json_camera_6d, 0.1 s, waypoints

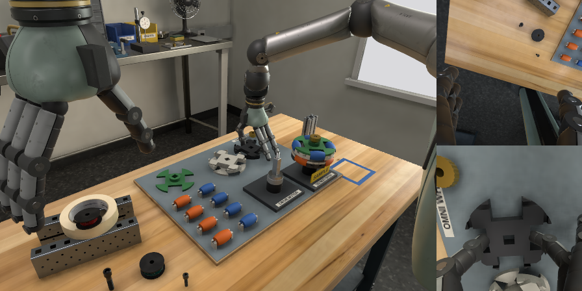R 112 2 990, -2 87 49, 70 36 -62, 50, tips 0 -35 145, 23 91 139, 0 33 146, -23 91 139. L -135 25 314, 0 87 49, 58 -39 71, 126, tips 0 76 145, 23 -74 147, 0 -74 147, -23 -74 147. Base. Camera 513, 0 -87 -49
{"right": {"position": [0.112, 0.002, 0.990], "rotation": [0.715, -0.330, 0.617, 0.699, 0.357, -0.619], "gripper": 0.050, "thumb": [0.000, -0.035, 0.145], "index": [0.023, 0.091, 0.139], "middle": [0.000, 0.033, 0.146], "ring": [-0.023, 0.091, 0.139]}, "left": {"position": [-0.135, 0.025, 0.314], "rotation": [-0.813, -0.285, 0.508, 0.582, -0.393, 0.711], "gripper": 0.126, "thumb": [0.000, 0.076, 0.145], "index": [0.023, -0.074, 0.147], "middle": [0.000, -0.074, 0.147], "ring": [-0.023, -0.074, 0.147]}, "base": [0.000, 0.000, 0.000]}

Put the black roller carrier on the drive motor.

{"right": {"position": [0.113, -0.023, 0.971], "rotation": [0.714, -0.331, 0.617, 0.700, 0.352, -0.622], "gripper": 0.036, "thumb": [0.000, -0.022, 0.142], "index": [0.023, 0.085, 0.142], "middle": [0.000, 0.013, 0.141], "ring": [-0.023, 0.085, 0.142]}, "left": {"position": [-0.135, 0.024, 0.314], "rotation": [-0.813, -0.286, 0.507, 0.582, -0.394, 0.711], "gripper": 0.126, "thumb": [0.000, 0.076, 0.145], "index": [0.023, -0.074, 0.147], "middle": [0.000, -0.074, 0.147], "ring": [-0.023, -0.074, 0.147]}, "base": [0.000, 0.000, 0.000]}
